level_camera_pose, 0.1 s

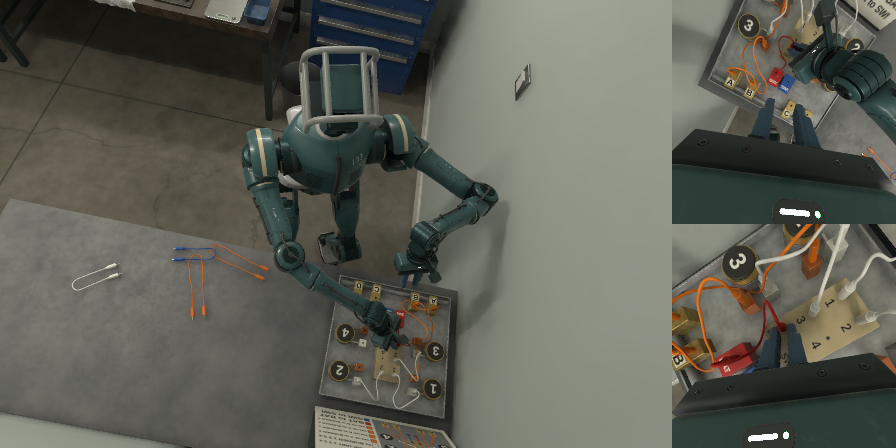R 364 1354 193, 50 82 -28, -49 0 -87, 11. L 360 1146 338, 5 94 -34, -99 0 -13, 27. Base. Camera 2203, 11 91 41, 99 -12 0
R591839298550582472451500413011 L590786335505594466401500487027 B500500500

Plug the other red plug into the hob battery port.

R591841298550582472451500413000 L590786334504594466401500487027
